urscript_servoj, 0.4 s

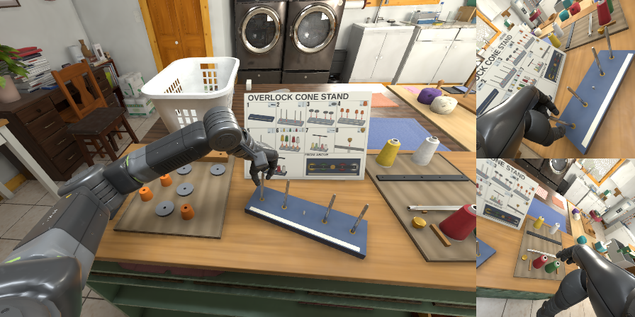R joints 109 66 -69 110 -99 92 -138, 469 -315 1115, 0 0 -100, 100 0 0, 96, tips 15 -12 123, 21 106 124, 4 106 125, -13 107 122, -28 104 102. L joints 67 47 -53 111 62 -77 24, 513 164 927, 1 -1 -100, -87 50 -1, 11, tips 15 -28 125, 15 -65 126, 6 -43 74, -10 -40 66, -21 -39 59. Torso joints 240. Base. Head 25 35. Camera 117 37 1339, 69 35 -63, 43 -90 -4
servoj([1.9043, 1.1589, -1.2117, 1.9196, -1.7244, 1.6100, -2.4120]) # right
rq_move(0) # right
set_thumb([0.015, -0.012, 0.123]) # right
set_index([0.021, 0.106, 0.124]) # right
set_middle([0.004, 0.106, 0.125]) # right
set_ring([-0.013, 0.107, 0.122]) # right
set_little([-0.028, 0.104, 0.102]) # right
servoj([1.1729, 0.8198, -0.9190, 1.9317, 1.0781, -1.3398, 0.4230]) # left
rq_move(226) # left
set_thumb([0.015, -0.028, 0.125]) # left
set_index([0.015, -0.065, 0.126]) # left
set_middle([0.006, -0.043, 0.074]) # left
set_ring([-0.010, -0.040, 0.066]) # left
set_little([-0.021, -0.039, 0.059]) # left
set_torso([0.240])
set_base([0.000, 0.000, 0.0000])
set_head([0.4417, 0.6036])

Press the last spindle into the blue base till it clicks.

servoj([1.1570, 0.8179, -0.9272, 1.9324, 1.0646, -1.3313, 0.4258]) # left
rq_move(227) # left
set_middle([0.006, -0.044, 0.074]) # left
set_little([-0.021, -0.039, 0.060]) # left
